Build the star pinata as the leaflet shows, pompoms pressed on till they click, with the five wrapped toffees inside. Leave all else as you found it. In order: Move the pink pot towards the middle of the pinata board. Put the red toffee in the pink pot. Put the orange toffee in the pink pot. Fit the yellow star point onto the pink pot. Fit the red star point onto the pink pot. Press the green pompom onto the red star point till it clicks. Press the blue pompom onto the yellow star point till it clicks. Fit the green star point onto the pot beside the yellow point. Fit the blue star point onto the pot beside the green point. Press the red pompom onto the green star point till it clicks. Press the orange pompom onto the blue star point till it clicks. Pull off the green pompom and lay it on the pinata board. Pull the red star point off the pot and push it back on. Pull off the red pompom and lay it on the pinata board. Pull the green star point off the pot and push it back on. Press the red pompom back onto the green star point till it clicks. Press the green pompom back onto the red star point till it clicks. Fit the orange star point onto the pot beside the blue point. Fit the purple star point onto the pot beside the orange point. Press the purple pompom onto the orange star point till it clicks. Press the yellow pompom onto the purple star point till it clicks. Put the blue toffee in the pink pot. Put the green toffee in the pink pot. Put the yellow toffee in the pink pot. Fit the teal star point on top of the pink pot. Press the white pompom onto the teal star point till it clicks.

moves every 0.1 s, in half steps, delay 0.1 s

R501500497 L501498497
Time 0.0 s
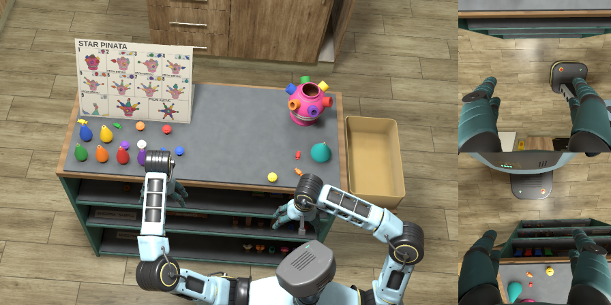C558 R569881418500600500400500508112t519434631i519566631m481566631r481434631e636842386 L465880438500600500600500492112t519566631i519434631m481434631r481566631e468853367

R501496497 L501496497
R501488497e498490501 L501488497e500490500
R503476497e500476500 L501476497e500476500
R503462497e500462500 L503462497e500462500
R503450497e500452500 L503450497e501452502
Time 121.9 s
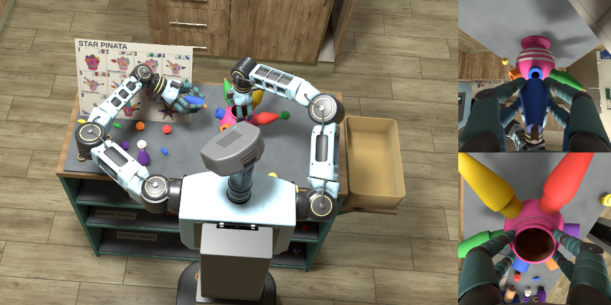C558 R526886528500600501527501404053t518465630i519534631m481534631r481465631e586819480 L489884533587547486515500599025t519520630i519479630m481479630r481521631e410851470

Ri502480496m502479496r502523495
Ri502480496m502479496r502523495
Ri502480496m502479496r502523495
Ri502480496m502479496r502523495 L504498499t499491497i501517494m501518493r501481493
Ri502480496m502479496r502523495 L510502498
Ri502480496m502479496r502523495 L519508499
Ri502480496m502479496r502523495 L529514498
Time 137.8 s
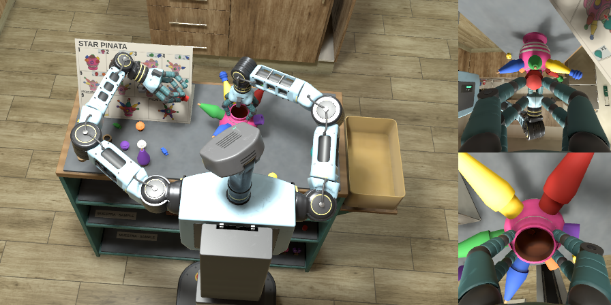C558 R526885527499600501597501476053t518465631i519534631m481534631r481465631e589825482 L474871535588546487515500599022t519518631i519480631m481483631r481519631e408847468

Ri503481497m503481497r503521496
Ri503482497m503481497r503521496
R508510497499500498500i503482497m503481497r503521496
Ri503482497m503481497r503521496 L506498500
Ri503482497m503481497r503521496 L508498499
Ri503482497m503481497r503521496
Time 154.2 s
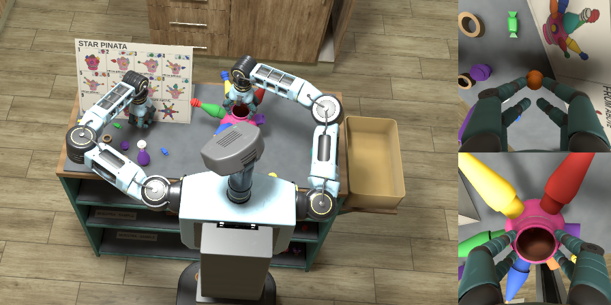C558 R527884528500600500597500475054t518467631i519537631m481537631r481467631e589824482 L439909531505600498546500589019t518518631i519482631m481486629r481511629e405845463

R502492495501552502500 L532426507481486460500t500498500i500503499m500496501r500504501
R503496497500570500500 L535432509480486456500t500499500m500496501r500504502
R501496497500586500500 L538434510482484456500i500502499m500496501r500504501
R501494497500594500500 L539434509482484456500i500502500r500503501
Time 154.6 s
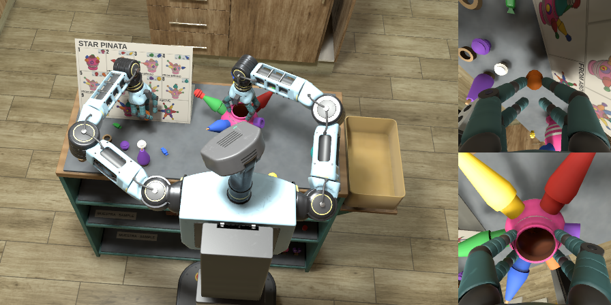C558 R527884528500600500585500448053t519467631i519537631m481537631r481467631e589823481 L445896533528595488539500592020t518518631i519482631m481482630r481515630e407842465

R502494495500596500500e487482492 L542434510484484455500t500499500i500501500
R503494497500592500500 L544436510485484454500
R503494497500576500500 L544436510487484454500i500502499
R501494497502558499500 L546438509487484454500
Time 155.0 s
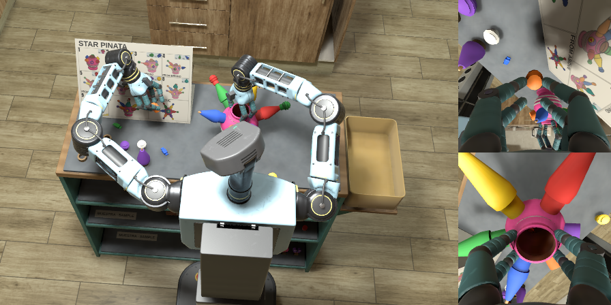C558 R527884528500600500547500412053t519467631i519537631m481537631r481467631e587820480 L452886535552584483530500595021t518518631i519481631m481480630r481517630e409842468

R501500497502534499500 L548440508487486454500
R501506496 L550444508489486453500
R503510497 L553448506489486453500i500501500
R503512497 L557454505491486457500
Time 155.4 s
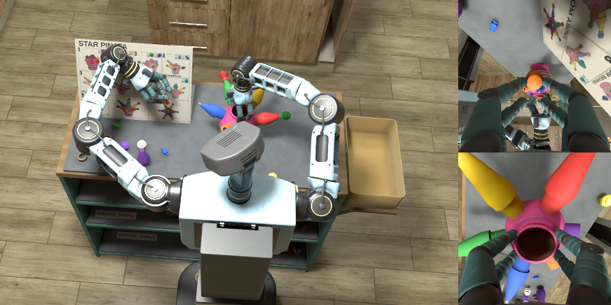C558 R527885528500600500528500404053t519467631i519537631m481537631r481467631e586819479 L460876537573566483522500597020t518518631i519481631m481480630r481517630e410844469

R503510497500500500500 L560466502493488464500
R503510497t500511498i501481497m501481497r501518496 L563480498496490472500
R505510496t500510498i501482497m501482497r501517497 L556494495
R504510494 L543504495
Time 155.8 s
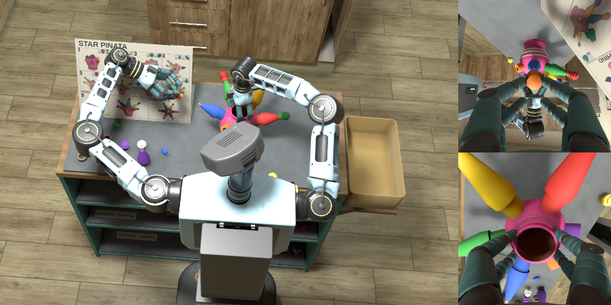C558 R526885528500600501527501404053t519467631i519536631m481536631r481467631e586819480 L470870537586549486516500599021t518518631i519481631m481480630r481517630e410846469

Rt499512497i501482497m501482497r501519496 L526506495m500499500r500501500
Ri501482497m501482497r501520495 Le503496503
Ri501482498m501482498r501520496
Ri501482497m501482497r501520496
